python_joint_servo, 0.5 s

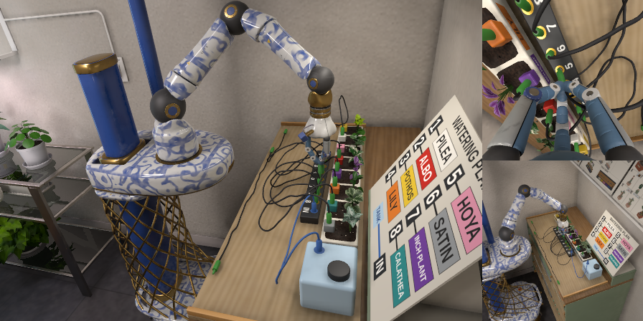R joints -42 45 -53 102 42 55 -151, 527 34 103, 0 -2 -100, -56 83 -2, 0, tips 0 -5 147, 4 5 148, -7 3 148. Torso joints 582. Base. Camera 622 -910 661, -31 81 -50, 95 29 -11
arm.servo_j([-0.741, 0.785, -0.919, 1.778, 0.727, 0.962, -2.644])
arm.gripper.move(0.000)
arm.move_thumb(0.000, -0.005, 0.147)
arm.move_index(0.004, 0.005, 0.148)
arm.move_middle(-0.007, 0.003, 0.148)
torso.move(0.582)
base.move(0.000, 0.000, 0.000)

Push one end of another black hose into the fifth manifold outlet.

arm.servo_j([-0.671, 0.763, -0.873, 1.778, 0.767, 0.981, -2.703])
arm.gripper.move(0.032)
arm.move_thumb(0.000, 0.018, 0.132)
arm.move_index(-0.024, -0.014, 0.124)
arm.move_middle(0.023, -0.013, 0.123)
